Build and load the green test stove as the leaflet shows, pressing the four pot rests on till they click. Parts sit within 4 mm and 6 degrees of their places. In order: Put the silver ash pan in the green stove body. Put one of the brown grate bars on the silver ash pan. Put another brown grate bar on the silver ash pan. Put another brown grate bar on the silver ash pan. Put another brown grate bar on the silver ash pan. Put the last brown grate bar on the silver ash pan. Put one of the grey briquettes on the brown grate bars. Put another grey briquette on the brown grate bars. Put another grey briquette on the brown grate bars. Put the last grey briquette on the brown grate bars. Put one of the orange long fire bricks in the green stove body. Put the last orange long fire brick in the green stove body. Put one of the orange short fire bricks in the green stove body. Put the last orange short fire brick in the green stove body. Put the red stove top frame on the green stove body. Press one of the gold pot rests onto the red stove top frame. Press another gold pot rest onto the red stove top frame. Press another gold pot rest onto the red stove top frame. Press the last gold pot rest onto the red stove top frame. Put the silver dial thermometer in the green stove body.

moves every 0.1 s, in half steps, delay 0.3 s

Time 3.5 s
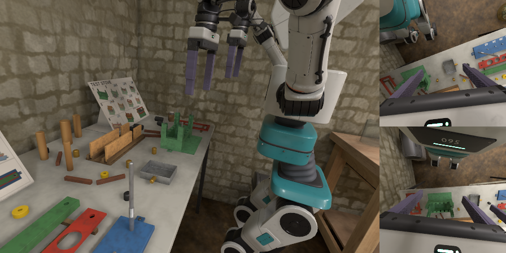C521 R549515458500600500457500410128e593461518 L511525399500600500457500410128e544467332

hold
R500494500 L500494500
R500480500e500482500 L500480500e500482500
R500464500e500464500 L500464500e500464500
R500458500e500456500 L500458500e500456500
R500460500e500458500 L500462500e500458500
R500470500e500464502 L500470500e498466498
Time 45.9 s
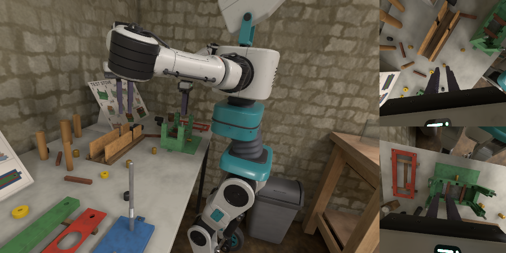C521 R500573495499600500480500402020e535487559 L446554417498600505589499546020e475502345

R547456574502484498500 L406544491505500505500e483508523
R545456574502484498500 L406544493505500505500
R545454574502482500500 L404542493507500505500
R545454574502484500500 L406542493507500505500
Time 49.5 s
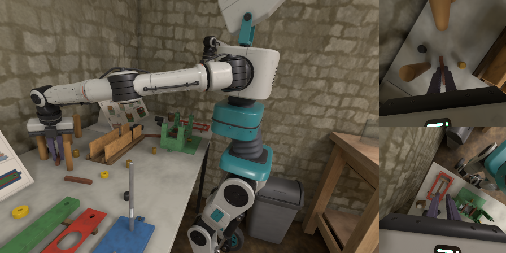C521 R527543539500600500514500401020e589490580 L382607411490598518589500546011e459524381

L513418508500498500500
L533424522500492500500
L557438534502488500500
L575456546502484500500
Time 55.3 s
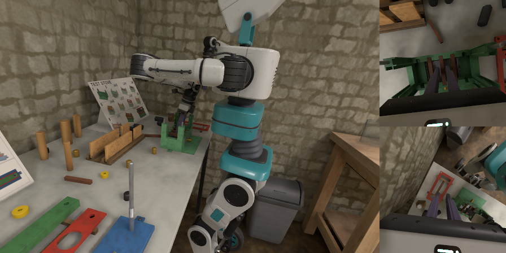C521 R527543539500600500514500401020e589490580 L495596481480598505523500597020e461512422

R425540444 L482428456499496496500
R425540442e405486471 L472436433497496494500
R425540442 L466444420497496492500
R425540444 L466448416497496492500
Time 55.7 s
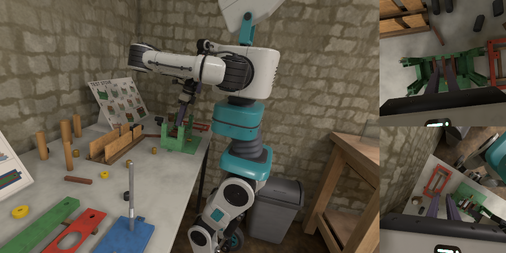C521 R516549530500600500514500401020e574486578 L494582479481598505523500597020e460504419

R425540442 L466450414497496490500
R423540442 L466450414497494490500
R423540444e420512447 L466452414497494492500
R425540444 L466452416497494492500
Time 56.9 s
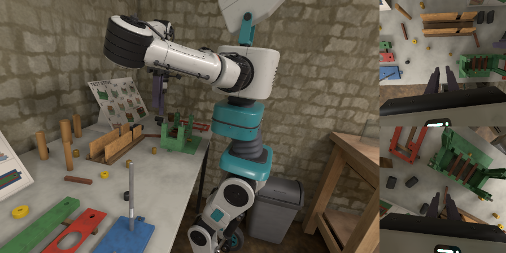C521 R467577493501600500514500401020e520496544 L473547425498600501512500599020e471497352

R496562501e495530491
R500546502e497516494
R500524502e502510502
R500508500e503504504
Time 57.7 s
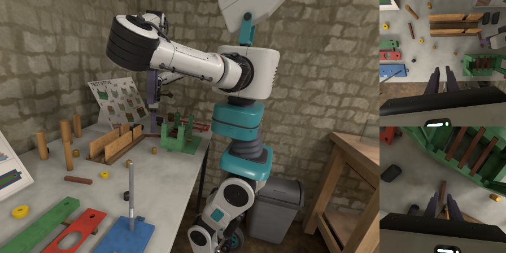C521 R460600488500600500514500401028e514509535 L470543419500600500511500599020e474497348

hold
R500518500
R500534500500498500500
R500538500
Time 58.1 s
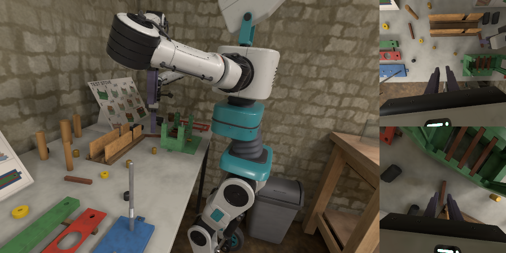C521 R460600487500600500514500401028e514509535 L470543419500600500511501599020e474496348

R500530500
R500518498
hold
R500500500
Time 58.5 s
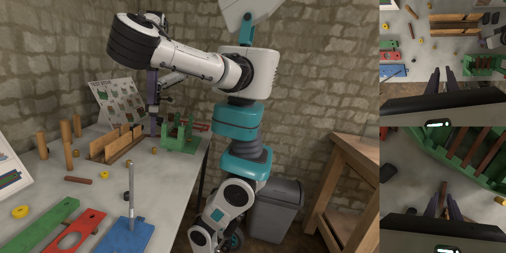C521 R460606488500600500515500401028e514513534 L470543419500600500511501599020e474496348

R500500500500500500472
hold
hold
hold
hold
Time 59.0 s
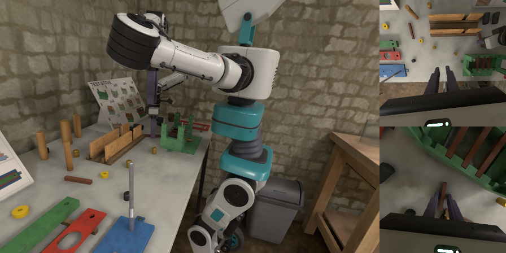C521 R460608487500600500515500401028e514514533 L470543419500600500511501599020e474496348

hold
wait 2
R500474500
R500446502
R504428501500502500500
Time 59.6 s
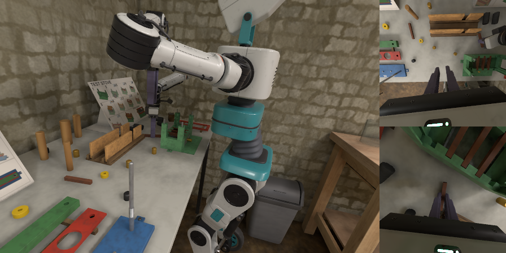C521 R460608487500600500515500401011e514514533 L470543419500600500511501599020e474496348

R515424504500504500500
R540436513500512498500
R569454519500520498500
R588474526500524500500
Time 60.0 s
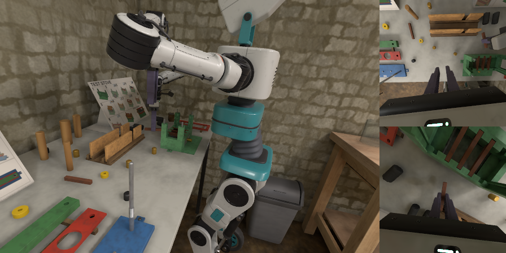C521 R461596488499600500514500401011e514508535 L470543419500600500511500599020e474496348

R597490529500526498500e545468562
R603498530500528498500
R601502528500528498500
R584506524500524498500
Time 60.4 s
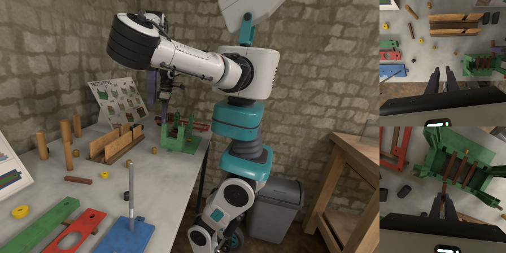C521 R474587491499600500501500400011e521499547 L470543419500600500511500599020e474496348

R563508517500518498500
R536518509500510498500
R513526504500504498500
R502518500
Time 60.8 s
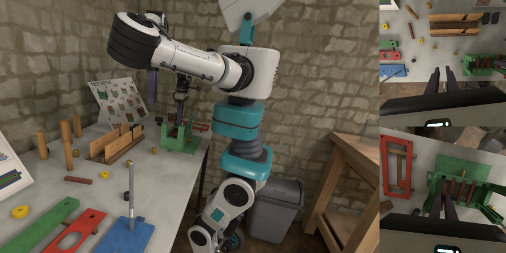C521 R496588498499600500480500402011e532495558 L470543420500600500511500599020e474496347

hold
R500500500
hold
hold
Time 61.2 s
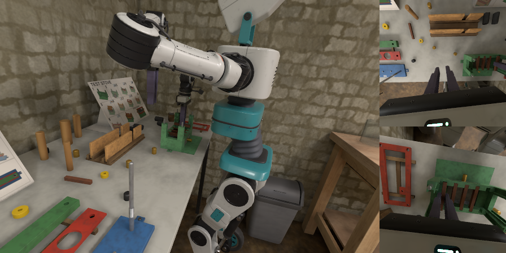C521 R499592499500600500477500403011e533497560 L470543419500600500511501599020e474496347

R500502500
R500506498
R500510498
R500510500
R500510502
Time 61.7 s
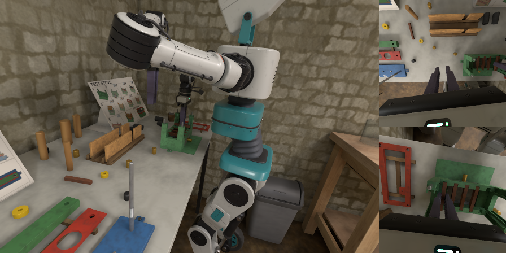C521 R499592499500600500477500403011e533497560 L470543419500600500511501599020e474496348

R500510500
R500510500
R500510500
R500508500
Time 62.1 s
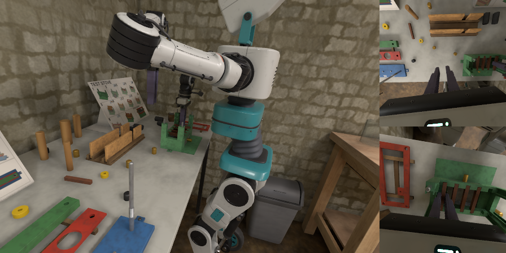C521 R499594499500600500477500403011e533498560 L470543419500600500511501599020e474496348

hold
hold
R498500500500500500510
R498500500500500500509
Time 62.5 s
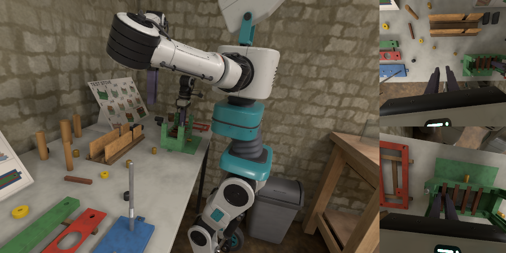C521 R499596499500600500477500403011e532500560 L470543419500600500511501599020e474496348

hold
hold
hold
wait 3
R500476500 L482514488
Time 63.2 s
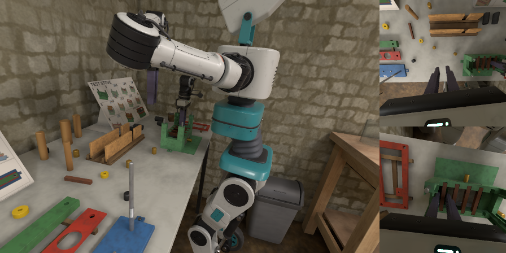C521 R499596499500600500477500403020e532500560 L470543419500600500511501599020e474496348

R500448500 L464528475
R502426502e517452504 L448542459
R507414507500506500500 L435552453
R515414522502516500500 L428556450
R525422537500528500500 L428556450
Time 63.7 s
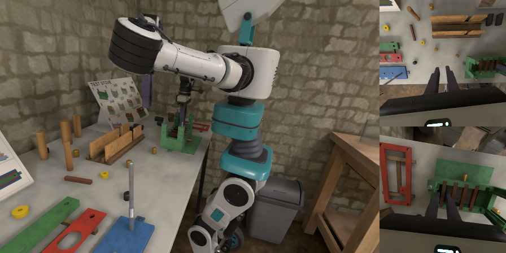C521 R499591499500600500477500403020e533497561 L467546417500600499511500599020e476498345

R530438544500534498500 L428556450
R533450546500534498500 L428558448
R533458546500534498500 L428558448
R533462548502536498500 L428556448
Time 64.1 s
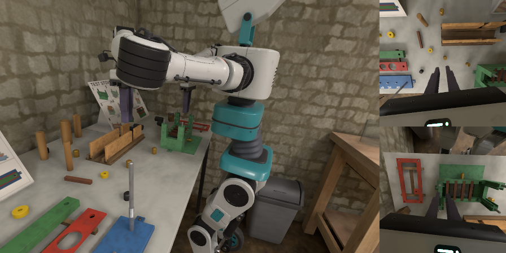C521 R503571505499600500462499408020e542486565 L450560405501600500511500599020e481504339

R533464548502536500500e564486523 L428556450
R533466548500536500500e568488521 L428558450
R533466548500536498500 L431560451
R533464548500534498500 L435564457
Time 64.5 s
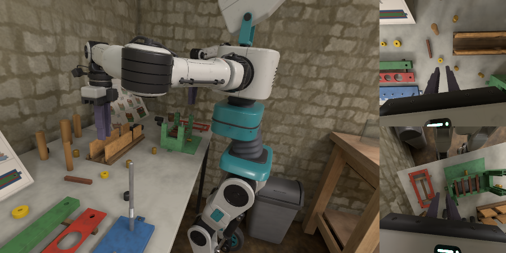C521 R511561515500600500439500421020e556483572 L434573393501600500511500599020e483508337

R533464548502534498500 L453572470500500502500
R533464548502536498500 L473576484500500502508
R533464548500536500500 L487564494
R533464546500534500500 L496548501
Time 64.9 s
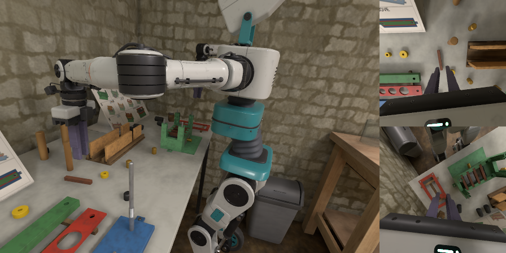C521 R518553526500600500420499441020e572482576 L420587382501600500511500599020e481510339

R530470538502530498500 L501526504e496496503
R521476531502524498500 Le500494500
R511486519 L498498500
hold
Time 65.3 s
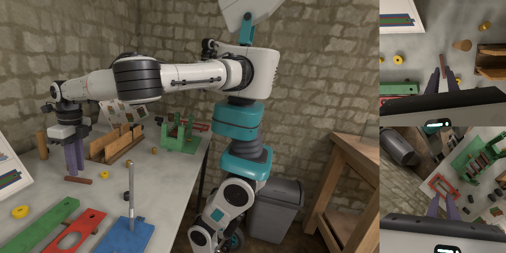C521 R525545536499600499407499464020e586485579 L418600381501600500511500599026e478513342

hold
R500502500500500500500
hold
R500500500
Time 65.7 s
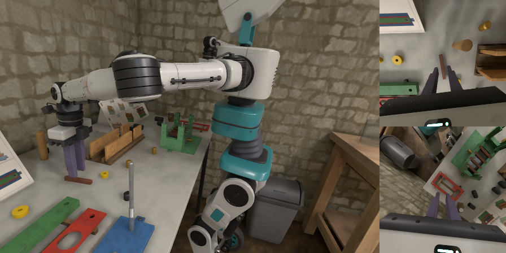C521 R528543539500600500404500471020e590486579 L417600381500600500511500599028e478513342

hold
hold
hold
L500518500
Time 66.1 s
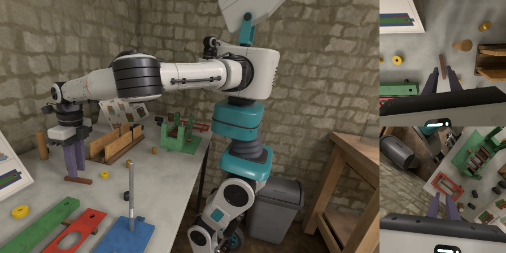C521 R528543539500600500404500471020e590487579 L417600381500600500511500599028e478513342

L500534498
L500538498
L502532500
L502518502
L500506500
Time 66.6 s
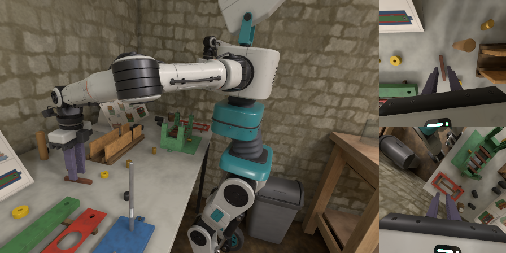C521 R528543539500600500404500471020e590487579 L417603381500600500511500599028e478514342

hold
L500500500502500500472
hold
hold
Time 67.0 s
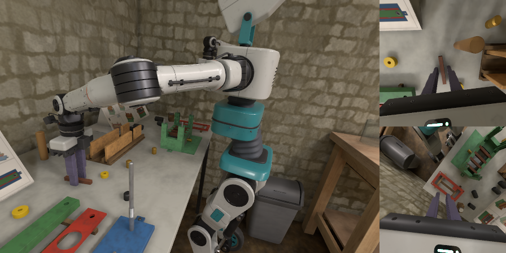C521 R527543539500600500404500471020e590487579 L418608381500600500511500599028e477515343

hold
hold
hold
hold
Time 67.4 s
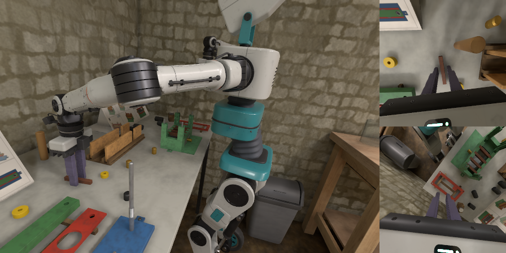C521 R527543539500600500404500471020e590487579 L418608381500600501511499599028e477515343

hold
L500474500
L500450502
L507436509
L517434520
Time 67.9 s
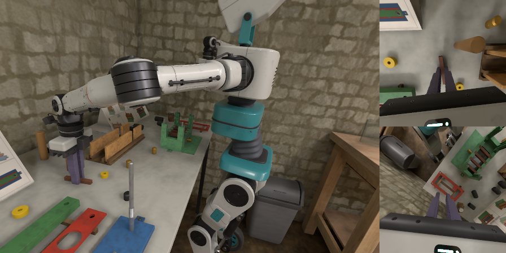C521 R527543539500600500404500471020e590487579 L418607381500600500511500599011e477515343

L536442539
L553452559500502500500
L562462570500504498500
L565466574500504498500
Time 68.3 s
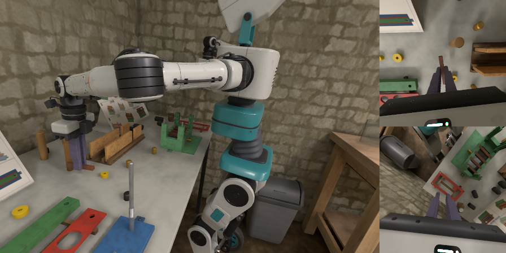C521 R527543539500600500404500471020e590487579 L420594384500600501511499599011e480512340

L565468574500504498500
L565468574e482488515
L565470574502504498500e479488521
L565470576e476492528
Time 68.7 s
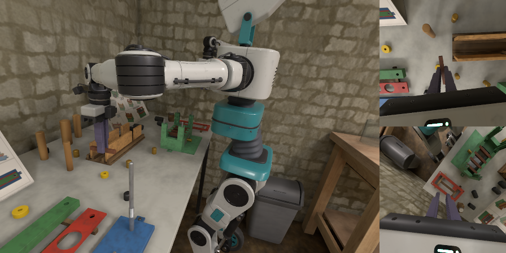C521 R527543539500600500404500471020e590487579 L434585399499600500514500599011e480510340

L567468573500502500500e471490536
L565468574500504500500
L565468574
L565468574502504498500
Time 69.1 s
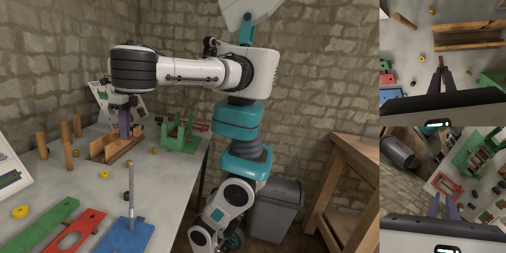C521 R527543539500600500404500471020e590486579 L449578416500600500516500599011e476508344

L565468574
L565468576500502500500
L567468573500504500500e465476584
L565470574e471470583
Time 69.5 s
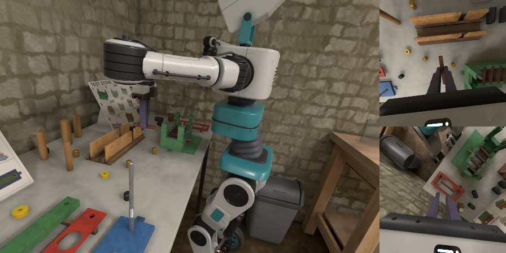C521 R527543539500600500404500471020e590486579 L463571432500600500519500598011e468506355

L567476575502504498500
L565484574
L558504567500502500500
L548528556500502500500
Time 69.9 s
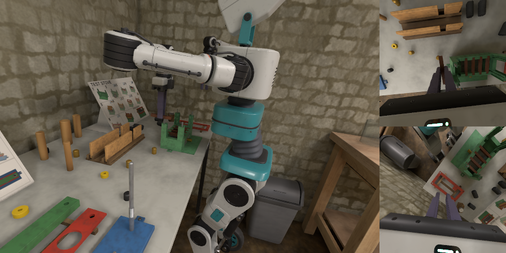C521 R528543539500600500404500471020e590487579 L478565449499600500521500598011e460501373

L533556536
L517576518
L505588507
L500590502502502500500
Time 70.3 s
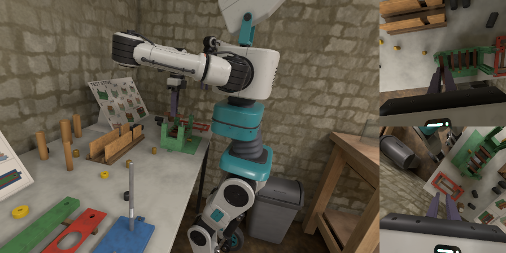C521 R528543539500600500404500471020e590487579 L490568462499600499523501597011e457499394

L500572500
L500550498
L500524500
L500506500
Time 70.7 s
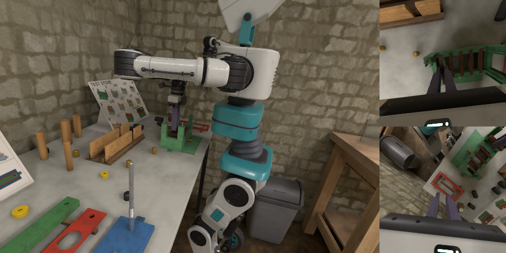C521 R527543539500600500404500471020e590487579 L491585464500600500523500597011e456510398

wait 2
L500500498
L500504498
L500508498
L500510500
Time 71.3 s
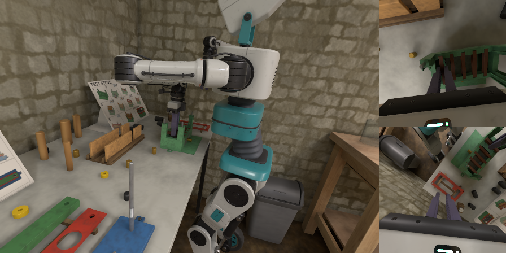C521 R527543539500600500404500471020e590487579 L491592464500600500524500597011e456514398

L500510500
L500510500
L500510500e501496504
L500510500e501498504
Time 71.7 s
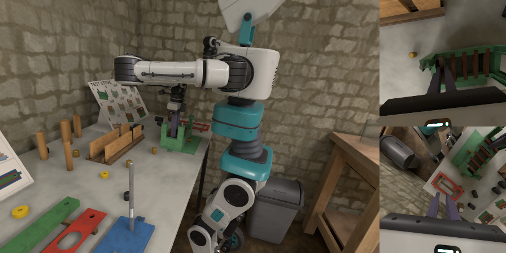C521 R527543539500600500404500471020e590487579 L491593463500600500524500597011e456515398

L500508500
L500506500
hold
hold
